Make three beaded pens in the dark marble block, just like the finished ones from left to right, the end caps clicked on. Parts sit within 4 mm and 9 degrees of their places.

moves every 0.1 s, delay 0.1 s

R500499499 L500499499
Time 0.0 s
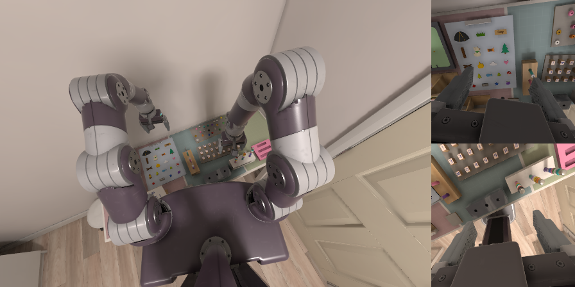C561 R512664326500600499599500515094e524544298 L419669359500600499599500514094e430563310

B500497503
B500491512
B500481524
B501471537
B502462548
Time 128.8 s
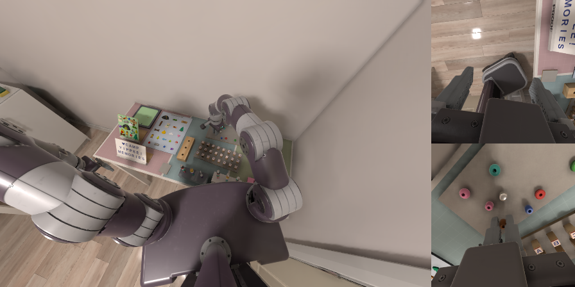C561 R494703379500600501569501428011e512595331 L373661290500600500556500583094e410548269

R495447483
R491451476
R487456469
R484464462
R482472456e495471467 Le500499500
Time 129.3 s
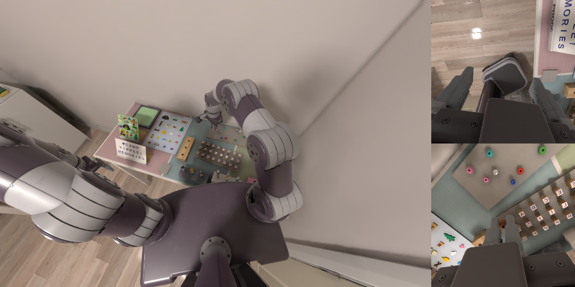C561 R489679368500600501569501428011e511573319 L373661291500600500556500583094e410548269

R481480451
R480487449
R479493448
R478497448
R478499448
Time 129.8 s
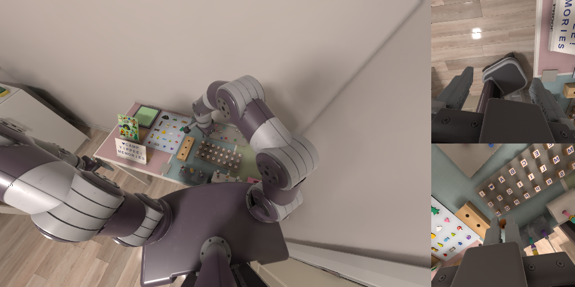C561 R479671343501600501569500428011e507562304 L373660291500600500556500583094e409547270

R478499447499500501500
R479499447
R479499449
R482501454
R485502462
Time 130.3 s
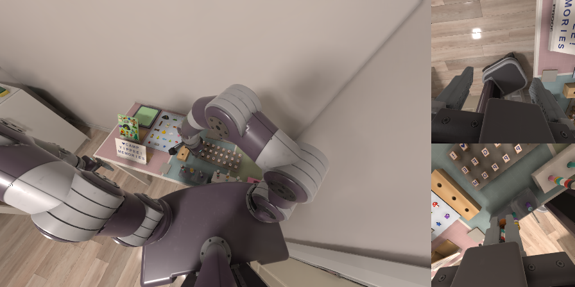C561 R468671318501600501569500428011e502559290 L373660291500600500556500583094e410547270

R490505476
R496507487
R499506495
hold
hold
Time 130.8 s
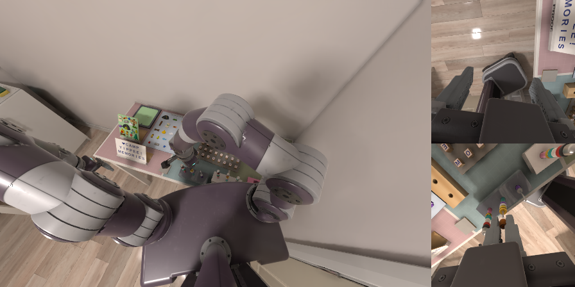C561 R464674309500600500569500428011e499560288 L373660291500600500556500583094e410547270

hold
R501500499
R500502498
R499504498
R500505499
R501505500
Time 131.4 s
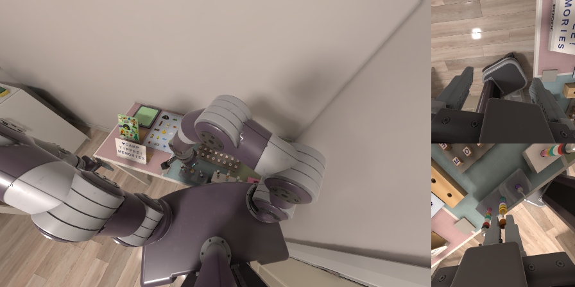C561 R464675308500600500569500428011e499560288 L373660291500600500556500583094e410547270

R501505500
R500505500
R500505499
R501505499
hold
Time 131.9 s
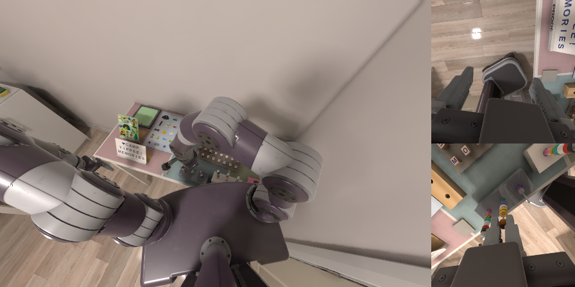C561 R464678308500600500569500428011e497562289 L373660291500600500556500583094e410547270

hold
hold
R501507499
R501514499
R501513499
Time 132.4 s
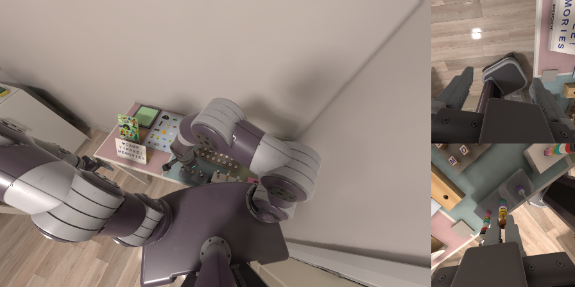C561 R464680308501600500569500428011e496564289 L373660291500600500556500583094e410547270

R501506500500500501510
R501502500500500501507
hold
hold
R501497499
